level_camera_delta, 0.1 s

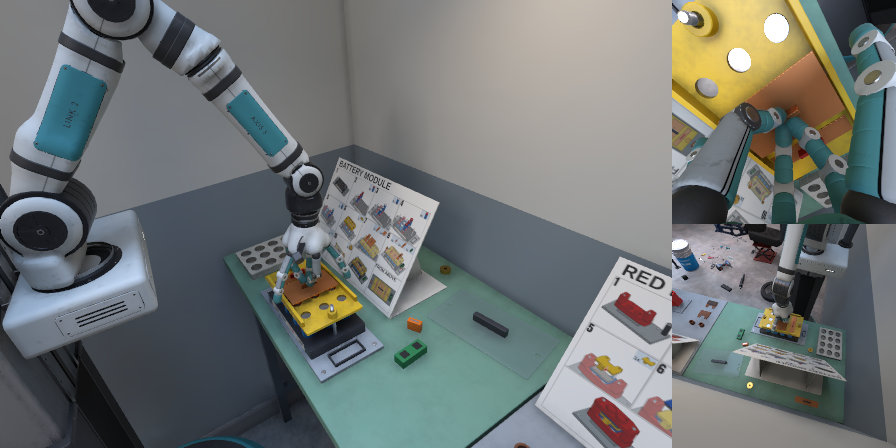R -118 537 700, -9 99 -5, -52 0 86, 2, tips 0 -10 146, 89 -29 145, 7 7 147, -5 7 147, -89 -29 145. Base. Camera 656, -5 49 87, 100 10 0

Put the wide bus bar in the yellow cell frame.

R500500500501500500498t500514491i501500500m492490492r508485489l500500500
